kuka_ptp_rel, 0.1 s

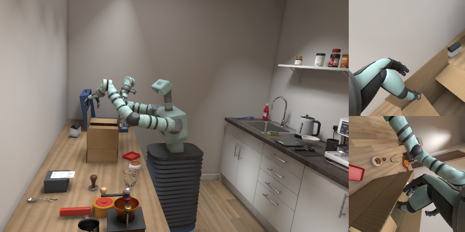R joints 93 43 -19 114 132 -124 37, 423 -51 379, 40 0 -92, 7 100 3, 28, tips 13 19 104, 17 59 105, 3 59 105. L joints 102 37 -34 70 104 -107 75, 622 38 381, -4 -32 -94, -97 25 -4, 57, tips 12 -5 105, 18 -74 106, 4 -74 105. Torso joints 196. Base. Camera 644 1804 733, -32 -92 -21, -95 31 9

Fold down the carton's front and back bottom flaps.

R: PTP_REL {A1 0.52, A2 -0.33, A3 -1.23, A4 2.51, A5 -1.37, A6 0.23, A7 1.47}
R: GRIP(19.4)
R: SET_thumb({thumb_x 0.0, thumb_y 2.1, thumb_z 0.0})
R: SET_index({index_x 0.0, index_y -1.5, index_z 0.0})
R: SET_middle({middle_x 0.0, middle_y -1.0, middle_z 0.0})
L: PTP_REL {A1 0.58, A2 -0.88, A3 -1.48, A4 -1.10, A5 -1.22, A6 -0.17, A7 3.86}
L: GRIP(57.3)
